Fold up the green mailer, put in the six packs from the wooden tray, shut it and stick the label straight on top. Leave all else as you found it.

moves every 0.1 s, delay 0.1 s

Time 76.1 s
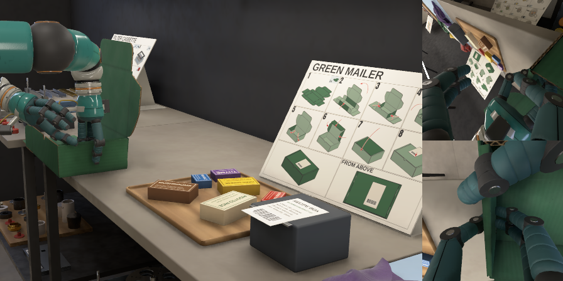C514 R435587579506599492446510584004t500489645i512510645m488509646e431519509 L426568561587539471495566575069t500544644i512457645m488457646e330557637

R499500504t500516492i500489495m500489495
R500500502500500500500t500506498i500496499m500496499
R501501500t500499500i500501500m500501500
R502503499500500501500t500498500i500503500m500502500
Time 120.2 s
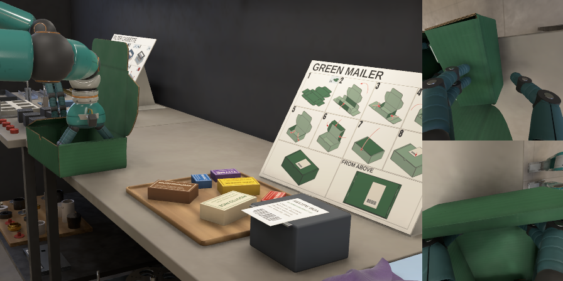C514 R430592585500600500410500456073t500456645i512546646m488546646e430524511 L401573636521594472468534588065t500538647i512456648m488456649e318495649

L503505496500496504500i500488497m500490497
L502505495500496503500t500501499i500495498m500500499e507495496
L502505496500496503500e506495496
L503504496500495503500t500495500i500506501m500505501
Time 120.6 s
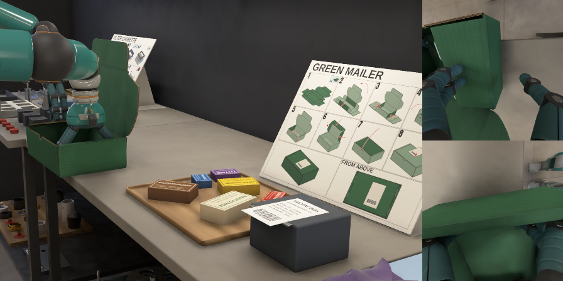C514 R430592585500600500410500456073t500456645i512546646m488546646e430524511 L401575634518594472461533586089t500553646i512445645m488448646e321494648

L503505497501496503500t500494500i500505501
L502505498502496503500t500489500i500509502m500507501
L502505498502496503500t500483499i500513501m500513500
L503505498501496503500t500485499i500512500m500513500
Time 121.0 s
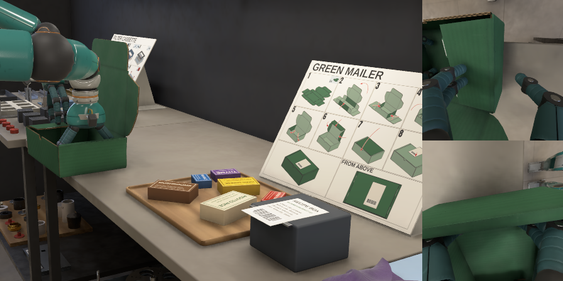C514 R430592585500600500410500456073t500456645i512546646m488546646e430524511 L402576632517595474455531584078t500546646i512451647m488451647e323493647

L503505498501496502500t500482497i500516499m500517499
L502505498502496502500t500506501i500503500m500502500
L502505498503497503500t500510501i500499500
L502505499504499504500t500508501i500499500m500499500
